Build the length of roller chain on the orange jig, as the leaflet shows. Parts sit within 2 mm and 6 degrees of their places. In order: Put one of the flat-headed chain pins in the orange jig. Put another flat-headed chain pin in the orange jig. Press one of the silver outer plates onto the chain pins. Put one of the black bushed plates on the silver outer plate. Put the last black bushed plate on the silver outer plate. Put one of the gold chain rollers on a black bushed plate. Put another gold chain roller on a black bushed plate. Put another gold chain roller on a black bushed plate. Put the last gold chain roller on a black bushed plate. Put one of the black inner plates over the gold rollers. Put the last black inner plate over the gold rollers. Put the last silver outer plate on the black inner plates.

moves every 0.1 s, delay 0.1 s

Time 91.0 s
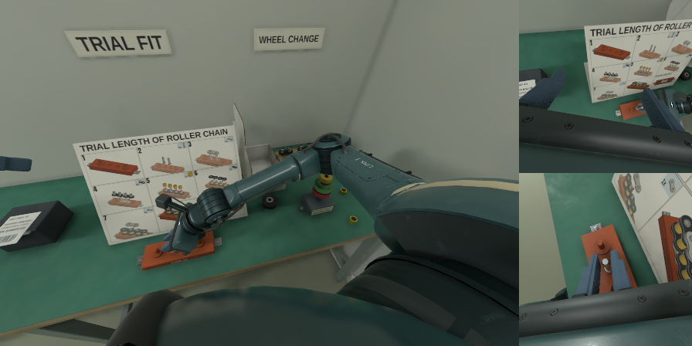C542 R435612301429570492489501599017e543560335 L388545307510571570599500486110e371529197 E471542

R515448508499506500516
R518448510500507500500e518468504
R519449511500508500500
R519448512500508500500
R519448514500508500500
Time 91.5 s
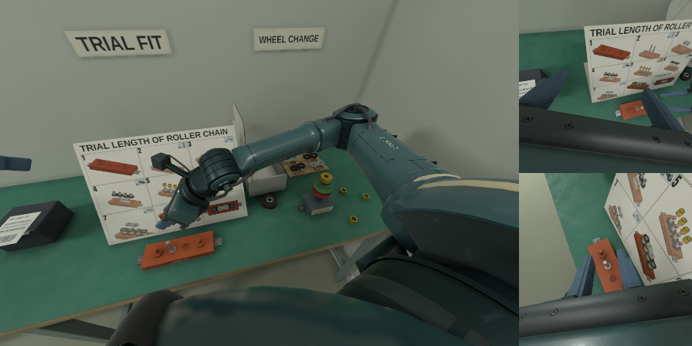C542 R443586306428570499499501600033e552544338 L388544307510571570599500486110e371529197 E471542

R517449517500507500500
R518452521500508500500e521472495
R522457527500509500500
R529468532500510500500
R537483536500512500500
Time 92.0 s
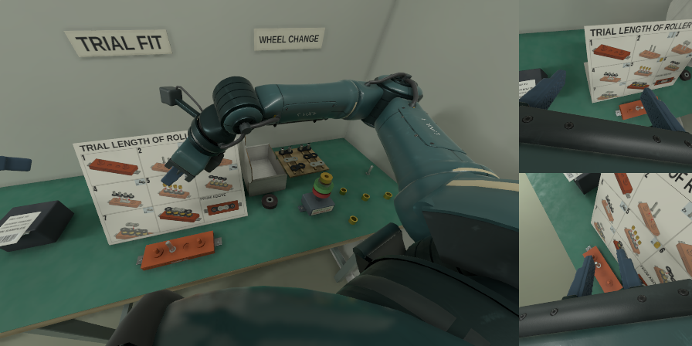C542 R454560316429570510515501599033e564530336 L388545307510571570599500486110e371529197 E471542

R543494537500513500500
R546499536500513500500
R547501534500512499500e544504478
R548501532500511499500
R549500530500511500500
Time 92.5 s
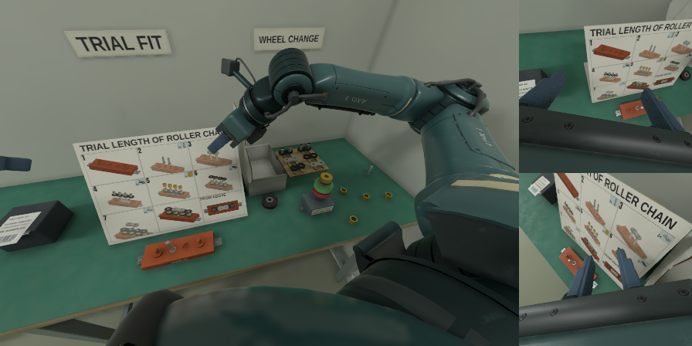C542 R476556336433570525536501593033e587532327 L388544307510571570599500486110e371529197 E471542

R550500528500511500500
R552501526500512499500
R553501523501512499500
R554500519501511500500
R555500516500511500500
